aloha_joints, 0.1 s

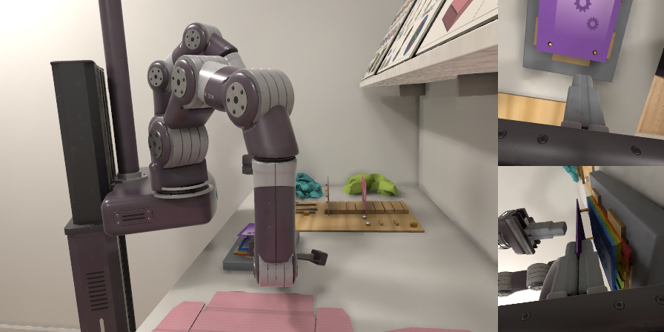R joints 65 44 47 92 -140 -81 -91, 240 -234 66, 25 96 -10, -5 -9 -99, 6. L joints -44 3 43 103 29 30 84, 265 -84 100, -11 -23 -97, -91 42 0, 0. Torso joints 662. Base. Camera 13 -1036 356, 22 96 -16, 97 -24 -6
[-0.768, 0.055, 0.744, 1.795, 0.506, 0.519, 1.464, 0.00, 1.126, 0.766, 0.823, 1.614, -2.437, -1.422, -1.587, 0.06, 0.662, 0.000, 0.000, 0.000]

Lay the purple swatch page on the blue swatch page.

[-0.768, 0.055, 0.744, 1.795, 0.506, 0.519, 1.464, 0.00, 1.126, 0.775, 0.825, 1.608, -2.436, -1.418, -1.590, 0.00, 0.662, 0.000, 0.000, 0.000]
